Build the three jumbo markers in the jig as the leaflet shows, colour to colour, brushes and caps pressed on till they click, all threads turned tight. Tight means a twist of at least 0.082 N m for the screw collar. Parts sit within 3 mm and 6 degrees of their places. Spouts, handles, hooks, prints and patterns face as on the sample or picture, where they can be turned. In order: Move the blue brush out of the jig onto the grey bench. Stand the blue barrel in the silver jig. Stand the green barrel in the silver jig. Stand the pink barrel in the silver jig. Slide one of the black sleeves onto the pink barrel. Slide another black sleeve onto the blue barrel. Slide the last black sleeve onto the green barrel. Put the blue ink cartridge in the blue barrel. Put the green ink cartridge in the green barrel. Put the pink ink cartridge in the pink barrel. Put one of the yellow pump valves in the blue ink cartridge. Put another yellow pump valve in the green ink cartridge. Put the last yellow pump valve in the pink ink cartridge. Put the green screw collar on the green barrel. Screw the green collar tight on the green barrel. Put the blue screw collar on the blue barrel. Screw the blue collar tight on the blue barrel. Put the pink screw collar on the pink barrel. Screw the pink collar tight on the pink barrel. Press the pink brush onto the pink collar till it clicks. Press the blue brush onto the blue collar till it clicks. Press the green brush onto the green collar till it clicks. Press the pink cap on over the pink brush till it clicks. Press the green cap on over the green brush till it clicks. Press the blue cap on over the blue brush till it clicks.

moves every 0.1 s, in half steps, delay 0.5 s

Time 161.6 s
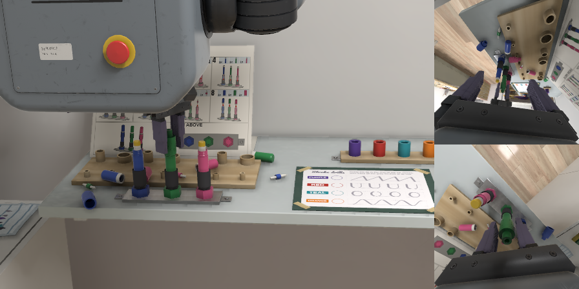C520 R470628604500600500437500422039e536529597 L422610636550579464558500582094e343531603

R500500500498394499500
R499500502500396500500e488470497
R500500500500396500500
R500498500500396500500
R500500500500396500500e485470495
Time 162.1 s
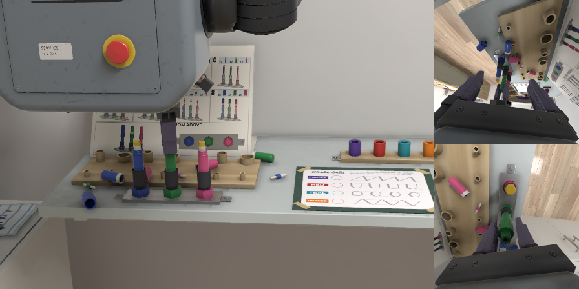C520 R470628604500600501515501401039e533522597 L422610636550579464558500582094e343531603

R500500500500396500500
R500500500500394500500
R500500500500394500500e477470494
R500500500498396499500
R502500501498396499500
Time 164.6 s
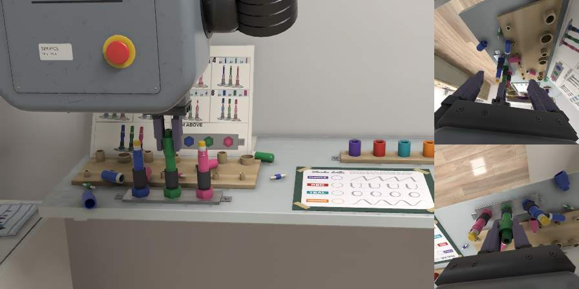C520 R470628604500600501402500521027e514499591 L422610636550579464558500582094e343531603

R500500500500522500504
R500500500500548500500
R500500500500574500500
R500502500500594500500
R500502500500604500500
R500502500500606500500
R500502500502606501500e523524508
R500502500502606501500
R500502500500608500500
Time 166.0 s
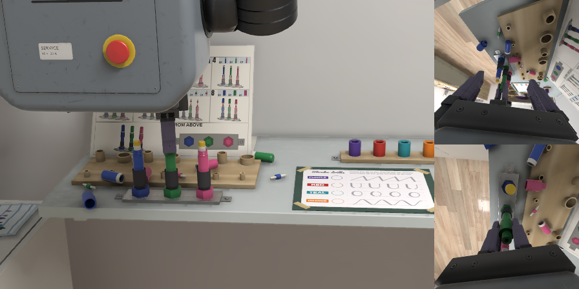C520 R470629604501600501500499600027e524509595 L422610636550579464558500582094e343531603

R500500500500608500500e516524503
R502502501500606500500
R500502500500606500500
R501500498500606500500e513524501
R501500498500608500500
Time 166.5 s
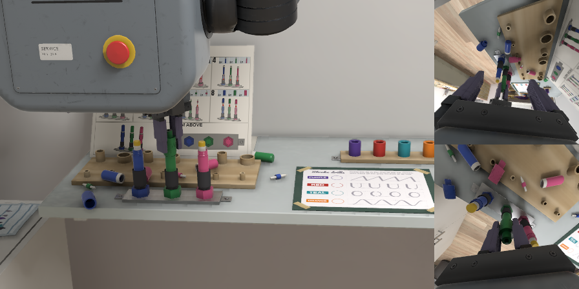C520 R470629604501600501586499552027e530517597 L422610636550579464558500582094e343531603

R500502500500608500500
R500502500500606500500e511524501
R500500500500606500500
R500500500500606500500e500508500
R502502501500606500500e496494500
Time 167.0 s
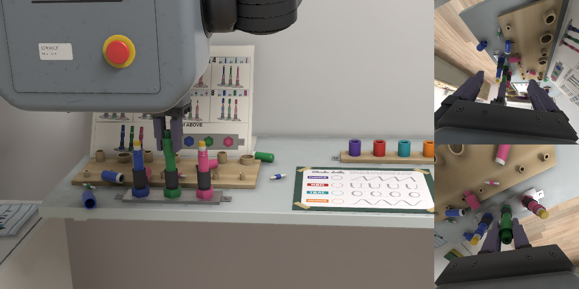C520 R470629604500600500588500453027e534524597 L422610636550579464558500582094e343531603

R502500501500606500500
R500500500500602500500e496498500
R500500500501582498500e495486502
R500500500501558498500
R502500501500530500500
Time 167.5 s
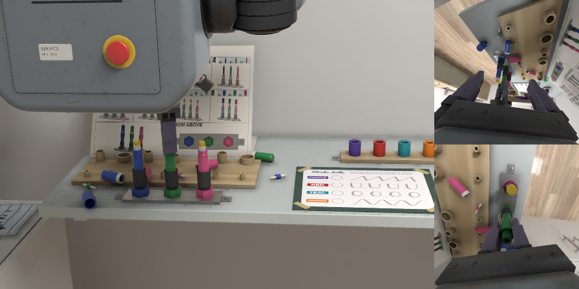C520 R470629604500600500505500400027e536530597 L422610636550579464558500582094e343531603

R502500501500510500500
hold
hold
R500500500501498498512
hold
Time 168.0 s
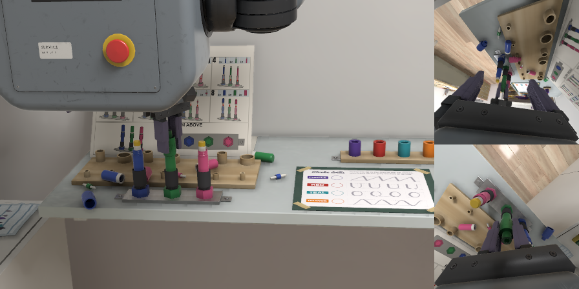C520 R470629604500600500433501426027e536530597 L422610636550579464558500582094e343531603

hold
R502500501500500500500
hold
hold
hold
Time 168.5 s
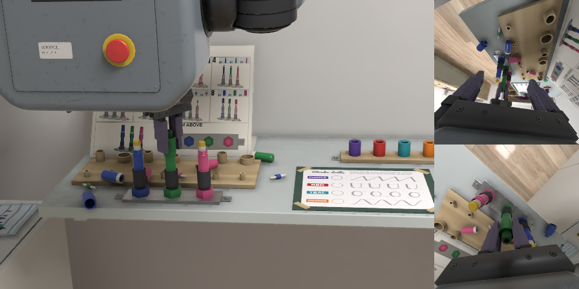C520 R470629604500600500427501432027e536530597 L422610636550579464558500582094e343531603

hold
R499500497500474500500
R499500497500444500500
R498500499499420502500e494478499
R500500500500404500500
R500498500500398500500
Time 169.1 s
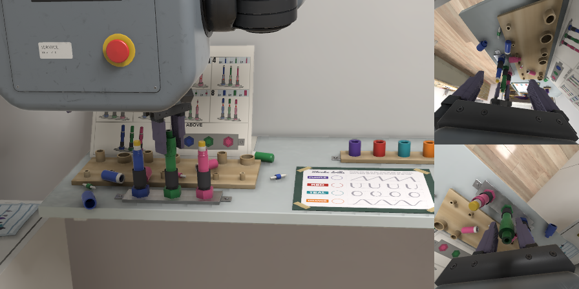C520 R470629604501600500427501432039e536530597 L422610636550579464558500582094e343531603

R498500499498396499500e489474499
R500500500500396500500
R500498500500396500500e486470498
R500500500500396500500
R499500502500396500500
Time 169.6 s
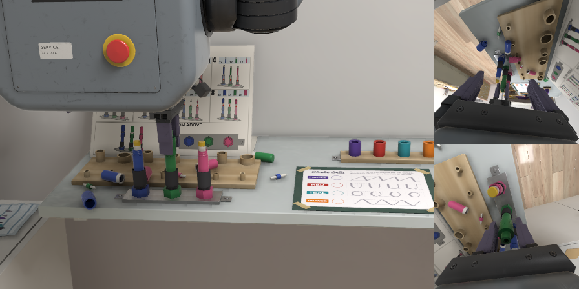C520 R470629604500600500486500401039e535526597 L422610636550579464558500582094e343531603

R500500500500396500500e482470496
R502500501500396500500
R500500500500396500500
R501500498500394500500e478470494
R500500500500396500500
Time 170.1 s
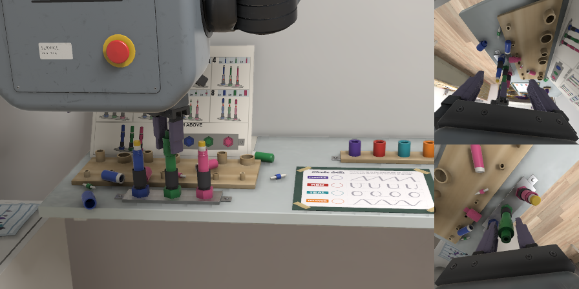C520 R470629604500600500576500435039e531519597 L422610636550579464558500582094e343531603

R500500500500396500500
R500500500500396500500
R500498500500396500500e474470490
R500498500500396500500
R500500500498396499500
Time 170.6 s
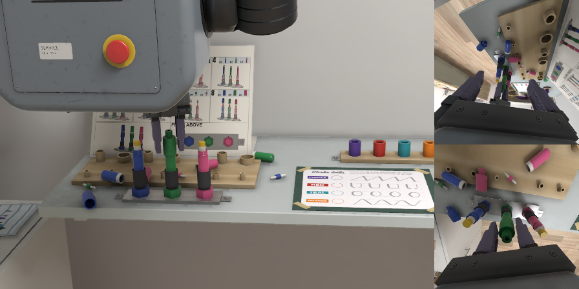C520 R470629604500600500595500530039e526511596 L422610636550579464558500582094e343531603

R500500500498396499500e492494498
R499500502500396500500e504504502
R502500501500396500500e504502500
R500500500500396500500e504498500
R500500500500396500500e498498499
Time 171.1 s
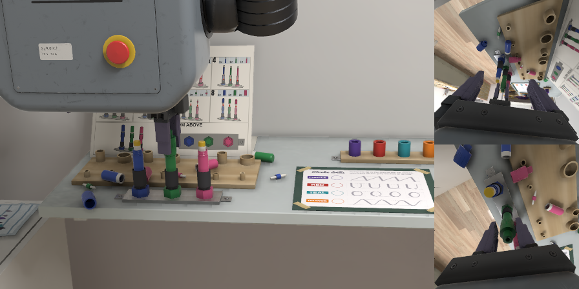C520 R470629604500600500526500597039e519503593 L422610636550579464558500582094e343531603

R500500500500398500500
R500500500500412500500
R500500500500434500480
R500500500500464500500
hold
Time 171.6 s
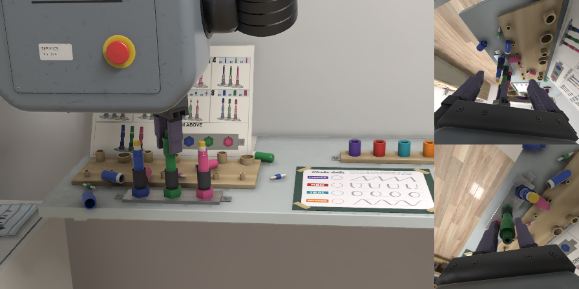C520 R470629604500600500432500574039e518503593 L422610636550579464558500582094e343531603

hold
hold
hold
hold
hold
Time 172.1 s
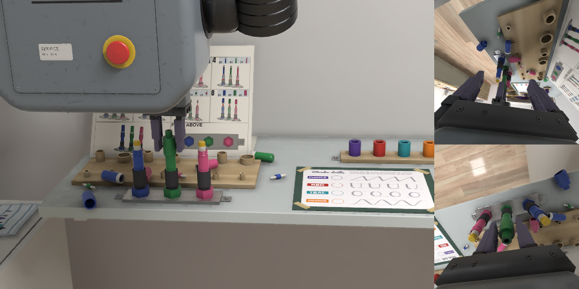C520 R470629604500600501402500522039e515500592 L422610636550579464558500582094e343531603

R500500500500520500500
R500500500500546500500
R500502500500574500500
R500502500500596500500
R500502500499604502500e524524509
R500502500500606500500
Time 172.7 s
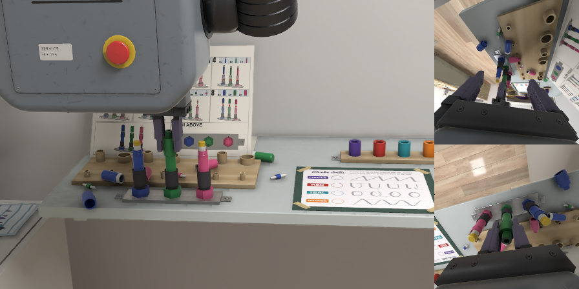C520 R470629604500600501402500522027e515500592 L422610636550579464558500582094e343531603

R500502500500606500500
R500502500500606500500
R500502500500606500500
R501502498500606500500
R501502498500606500500e520526505
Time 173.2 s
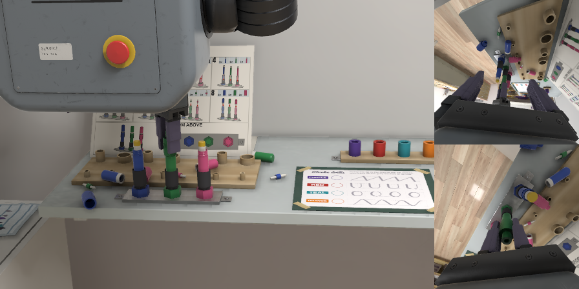C520 R470629604500600500451500587027e521505594 L422610636550579464558500582094e343531603

R501502498500608500500
R501502498500608500500
R501502498500606500500
R501502498498606499500e512524503
R501502498498606499500
